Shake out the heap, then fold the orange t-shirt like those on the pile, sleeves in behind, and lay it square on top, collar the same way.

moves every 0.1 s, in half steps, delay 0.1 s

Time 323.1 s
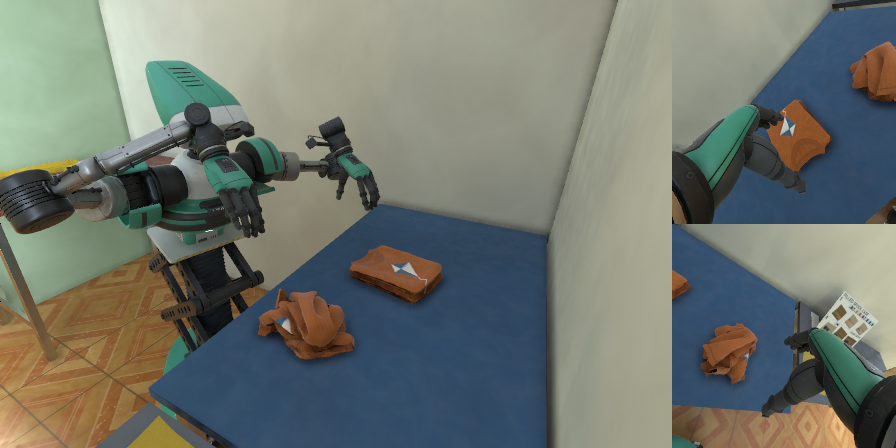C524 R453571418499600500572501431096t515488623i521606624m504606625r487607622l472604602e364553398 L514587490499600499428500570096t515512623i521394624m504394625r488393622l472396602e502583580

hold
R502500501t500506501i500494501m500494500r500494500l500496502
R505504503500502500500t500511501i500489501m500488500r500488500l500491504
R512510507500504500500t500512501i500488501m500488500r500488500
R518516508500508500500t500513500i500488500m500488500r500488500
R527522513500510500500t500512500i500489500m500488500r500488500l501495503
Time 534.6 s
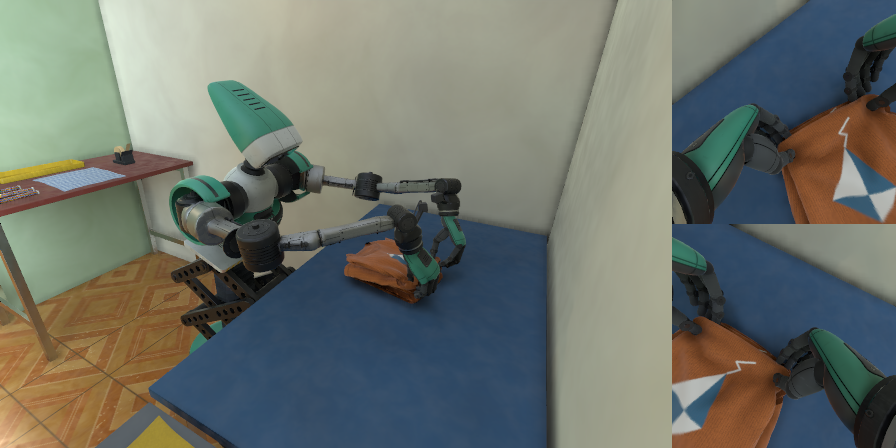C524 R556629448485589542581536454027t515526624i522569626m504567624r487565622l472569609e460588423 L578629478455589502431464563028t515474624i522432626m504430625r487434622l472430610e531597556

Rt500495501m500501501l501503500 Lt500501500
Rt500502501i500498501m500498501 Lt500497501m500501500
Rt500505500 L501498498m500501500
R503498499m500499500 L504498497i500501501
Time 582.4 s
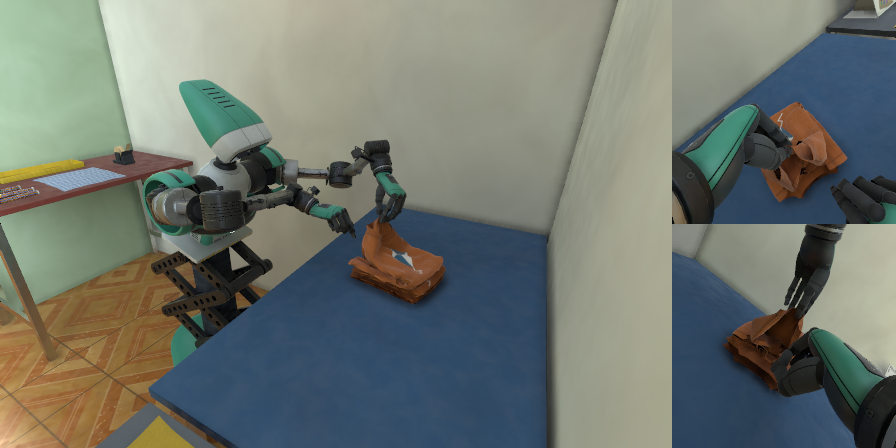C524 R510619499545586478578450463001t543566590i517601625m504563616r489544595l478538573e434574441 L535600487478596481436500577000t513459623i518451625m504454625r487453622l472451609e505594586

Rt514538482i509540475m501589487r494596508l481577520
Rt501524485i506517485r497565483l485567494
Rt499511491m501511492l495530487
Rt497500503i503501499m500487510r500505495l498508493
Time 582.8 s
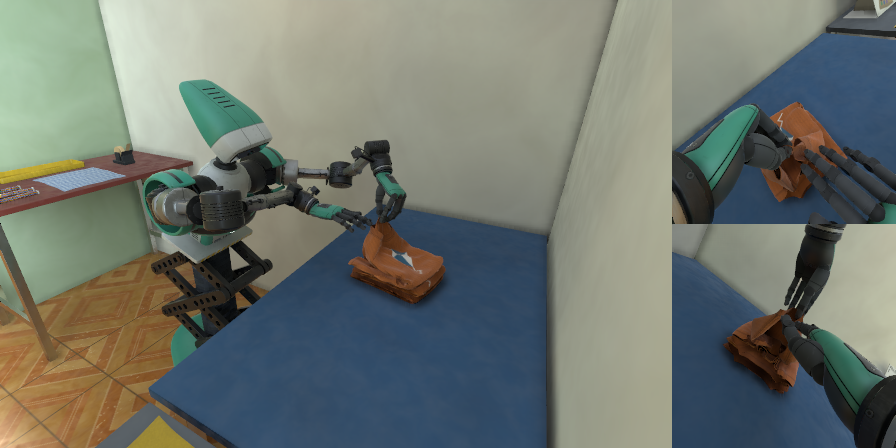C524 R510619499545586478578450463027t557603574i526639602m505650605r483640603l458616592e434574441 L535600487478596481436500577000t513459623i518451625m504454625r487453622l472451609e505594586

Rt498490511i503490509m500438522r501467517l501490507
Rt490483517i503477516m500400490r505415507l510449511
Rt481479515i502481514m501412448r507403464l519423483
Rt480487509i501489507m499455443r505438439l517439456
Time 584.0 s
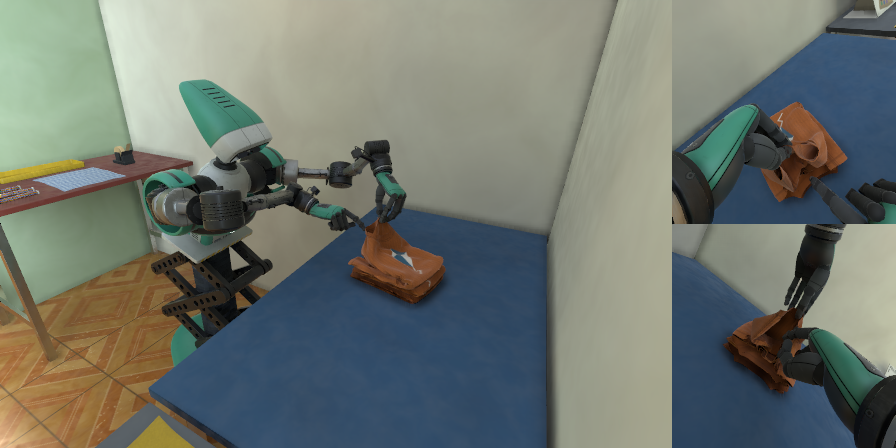C524 R510619499545586478578450463000t533578595i529610621m505540564r490537559l478537556e434574441 L535600487478596481436500577000t513459623i518451625m504454625r487453622l472451609e505594586

R507508495
R510514494500504500500
R513518493500504500500l501501499
R517520494500506500500
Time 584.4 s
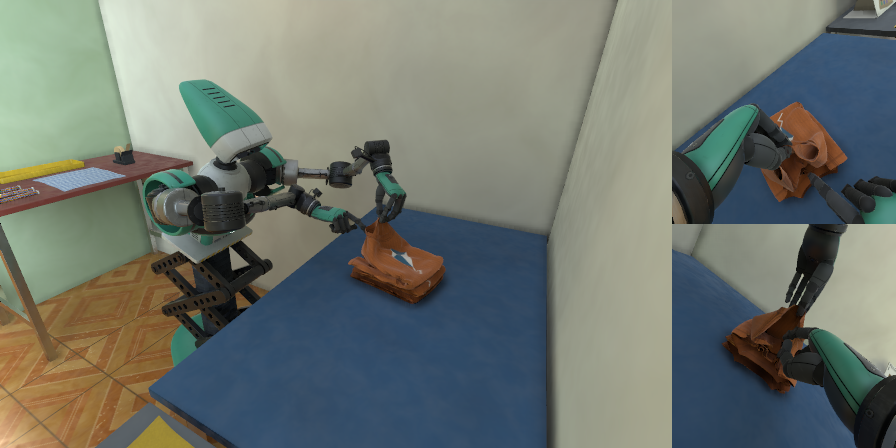C524 R512622497545587477577450461000t533578595i529610621m505540564r490537558l478537555e435575442 L535600487478596481436500577000t513459623i517451625m504454625r487453622l472451609e505594586

R521520495500506500500
R521522500500506500500
R520518504500506500500
R518514508500506500500
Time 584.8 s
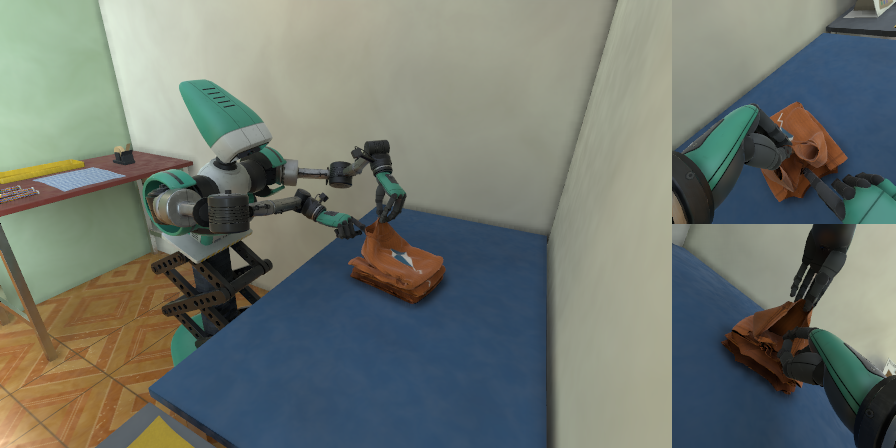C524 R516626497543587475576450458000t533578595i529610621m505540564r490537558l478538554e438578445 L535600487478596481436500577000t513459623i518451625m504454625r487453622l472451609e505594586

R519508511
R516506516501502498500
R519502520501502498500
R521502525
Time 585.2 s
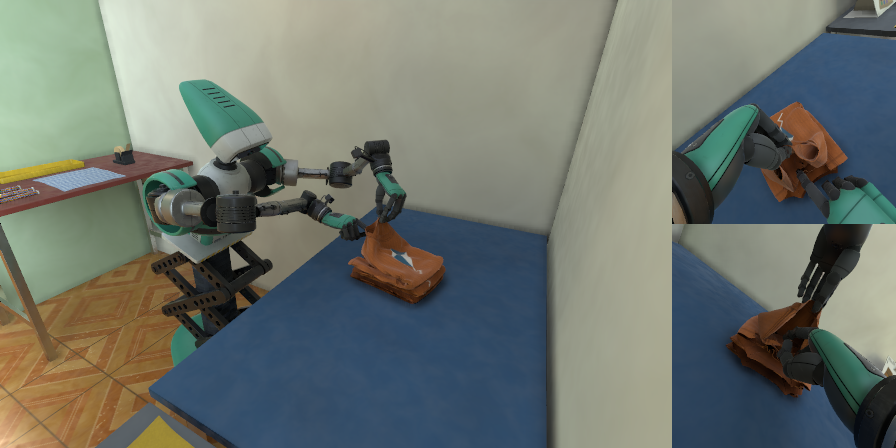C524 R519628499543587474574450456000t533578595i529610621m505540564r490537558l478538554e440579448 L535600487478596481436500577000t513459623i518451625m504454625r487453622l472451609e505594585

R522502526 L497500501
R518502526 L496502503
R515502527 L493506505
R511502529 L489510508
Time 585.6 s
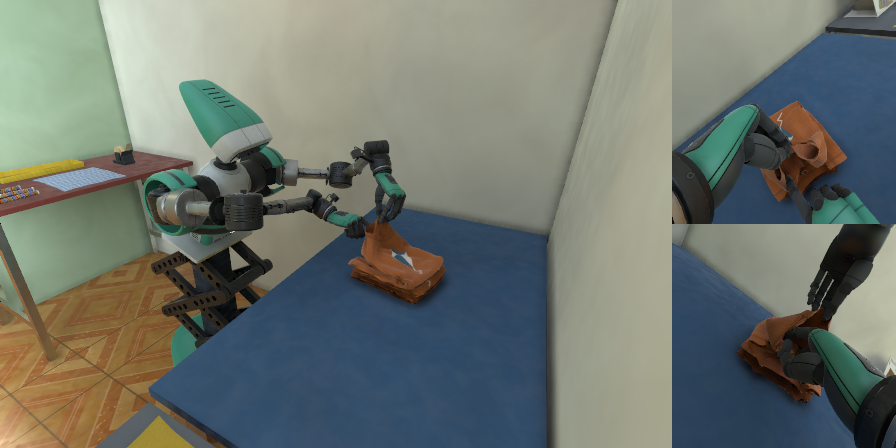C524 R524628505543587474574450455000t533578595i529610621m505540564r490537558l478538554e444580455 L535600488478596481436500577000t513459623i518451625m504454625r487453622l472451609e505594586

R510502528 L486514508498500499500
R508502527 L485518510497500496500
R505502523e509516516 L487520511496498495500
R504502518e508524511 L488518509497498494500
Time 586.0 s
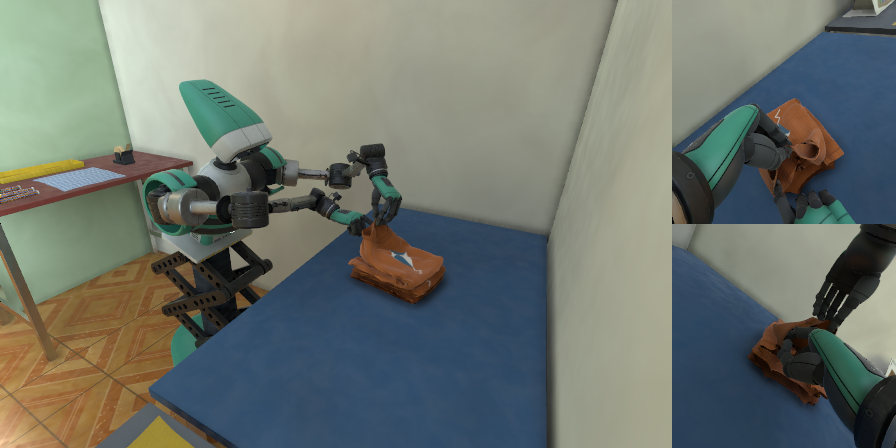C524 R526629510543586474574450455000t533578595i529610621m505540564r490537558l478538554e446581459 L532603489479596480436502576000t513459623i518452625m504454625r487453622l472451609e505596589

R504502514e505524507 L489516508496498495500
R504498509e503518506 L491510504497498496500
R501500507e501518503 L493508505497500496500
Re500518500 L495506502499500497500
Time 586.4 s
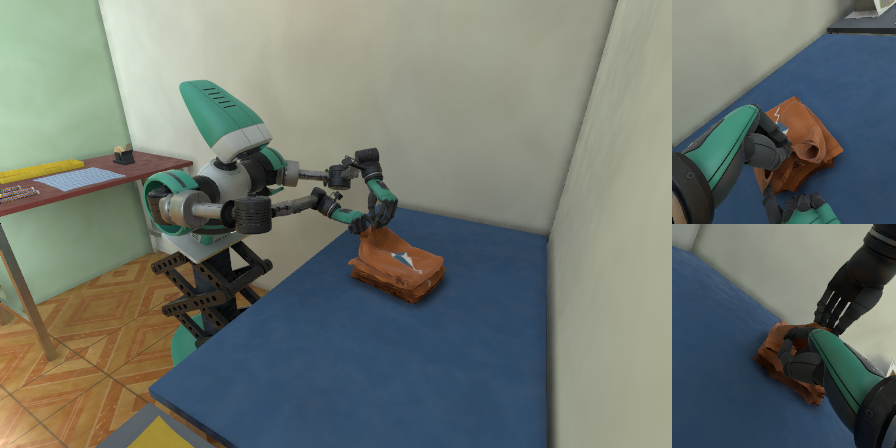C524 R526629512543587474574450455000t533578595i529610621m505540564r490537558l478538554e447586461 L531606491483596477434506575000t513460623i518452625m504454625r487453622l472451609e504599594

L497502501
hold
hold
hold
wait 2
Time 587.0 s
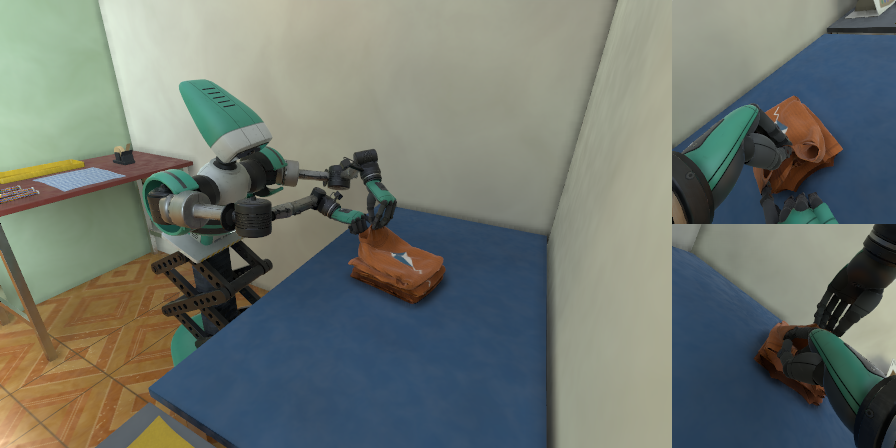C524 R526629512543586474574450455000t533578595i529610621m505540564r490537558l478538554e447587461 L530607491483596477434507575000t513460623i518452625m504454625r487453622l472451609e504600595

R497502501
R495504504
R492508507
R487508511
R479504513
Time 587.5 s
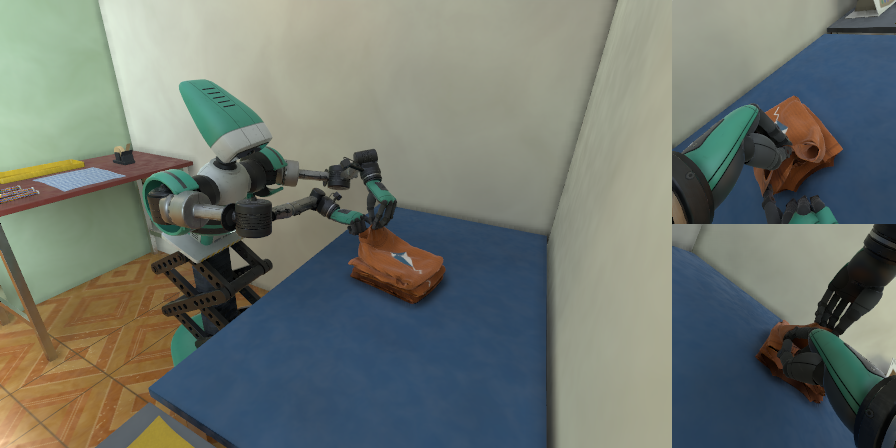C524 R525631513543586474574450455000t533578595i529610621m505540564r490537558l478538554e447588461 L530607491483596477434507575000t513460623i518452625m504454625r487453622l472451609e504600595

R472500514
R470496509
R470496500498498499500
R475498487497498496500e494484483
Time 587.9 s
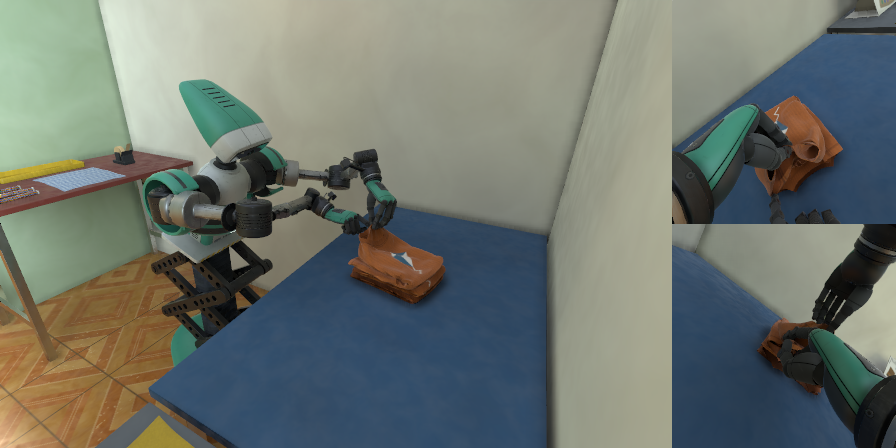C524 R519631515544586474574449456000t533578595i529610621m505540564r490537558l478538554e447587461 L530607491483596477434507575000t513460623i518452625m504454625r487453622l472451609e504600595

R479500477495496493500e491470479
R482502470496496491500e487460477
R484502466494496490500e487456479
R488504464494496490500e486456483
